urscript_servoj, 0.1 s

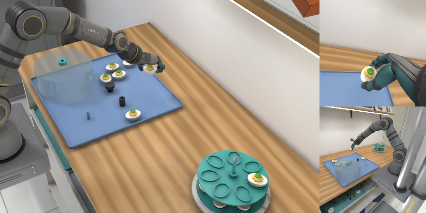R joints -14 31 -7 97 -24 10 71, 624 88 127, 22 37 -90, 86 -51 0, 44, tips 13 9 105, 20 66 106, 5 66 105. Torso joints 588. Base. Camera 12 -1044 1021, 38 67 -64, 87 -50 0
servoj([-0.2378, 0.5473, -0.1142, 1.6860, -0.4170, 0.1679, 1.2337])
rq_move(115)
set_thumb([0.013, 0.009, 0.105])
set_index([0.020, 0.066, 0.106])
set_middle([0.005, 0.066, 0.105])
set_torso([0.588])
set_base([0.000, 0.000, 0.0000])

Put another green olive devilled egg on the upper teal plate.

servoj([-0.1330, 0.4994, -0.1315, 1.7362, -0.3942, 0.1685, 1.2010])
rq_move(127)
set_thumb([0.013, 0.012, 0.105])
set_index([0.020, 0.065, 0.105])
set_middle([0.005, 0.065, 0.105])
set_base([0.000, 0.000, -0.0001])
